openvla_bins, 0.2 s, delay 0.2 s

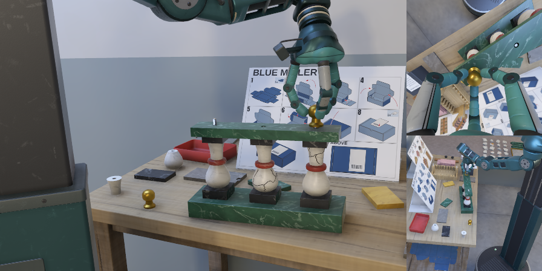R 218 -50 895, 6 96 27, -8 -26 96, 29, tips 0 -22 151, 20 11 152, -20 12 151. Base. Camera 428, -6 -97 -25

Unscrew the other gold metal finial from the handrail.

128 128 128 126 101 120 18 128 137 125 118 122 123 138 122 124 128 128 128
